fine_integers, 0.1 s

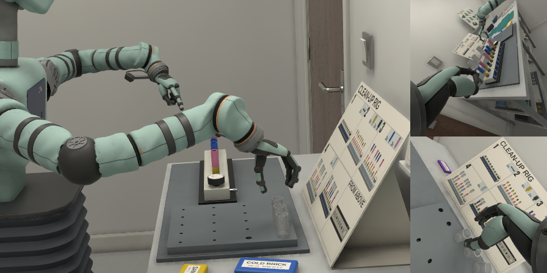R 665 -310 103, 6 2 -100, 95 30 7, 44, tips 13 11 105, 20 67 106, 5 67 105. L 429 287 145, 17 -20 -97, -62 74 -26, 0, tips 28 -65 80, 24 -92 102, 5 -34 53. Base. Camera 549 -1659 576, -2 97 -26, 100 0 -7
66474,-31042,10279,18316,25047,878,4416,1307,1065,10491,1984,6737,10568,522,6745,10536,42858,28686,14475,-10355,28479,-3748,0,2773,-6545,7963,2424,-9217,10214,454,-3357,5348,0,0,0

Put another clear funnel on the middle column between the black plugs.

66558,-31109,9920,18318,25012,852,4383,1312,1058,10491,1981,6684,10570,517,6730,10531,42858,28709,14465,-10356,28479,-3745,0,2778,-6637,7930,2436,-9205,10199,454,-3413,5318,-3,0,0
